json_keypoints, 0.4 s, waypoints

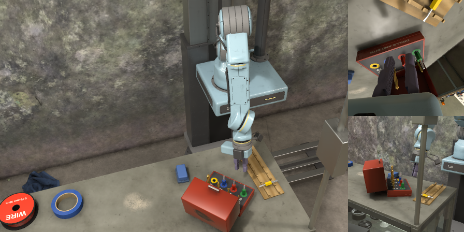R 508 -117 94, 32 -3 -95, 71 67 22, 20. Camera 1367 -521 1250, -71 14 -69, 25 96 -7
{"arm": {"points": [470.0, -113.9, 207.9, 493.9, -131.0, 89.8, 522.5, -103.7, 98.5]}}

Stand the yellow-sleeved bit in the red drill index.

{"arm": {"points": [527.8, -114.7, 184.5, 516.1, -81.2, 68.1, 554.1, -68.9, 74.8]}}
